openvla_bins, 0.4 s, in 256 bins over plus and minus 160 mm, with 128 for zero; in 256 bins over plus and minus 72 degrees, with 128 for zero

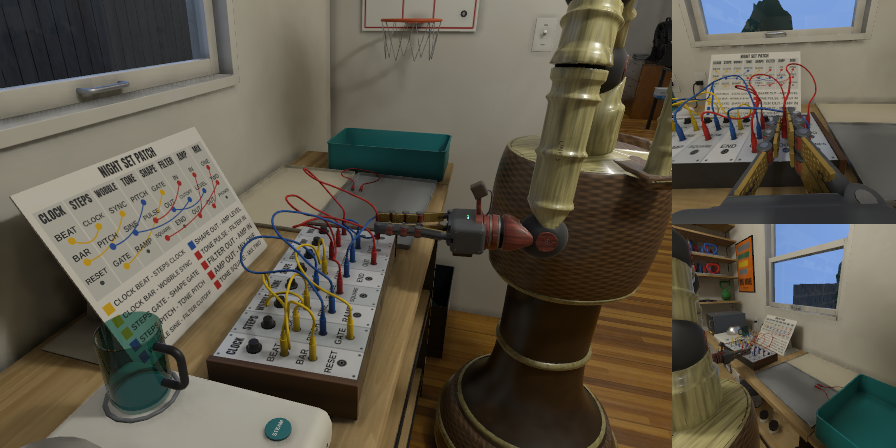R 93 3 856, -97 -6 23, 23 -43 87, 8. Base. Camera 1318, 0 -91 -42

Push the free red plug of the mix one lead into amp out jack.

127 128 129 128 128 128 0 128 128 128
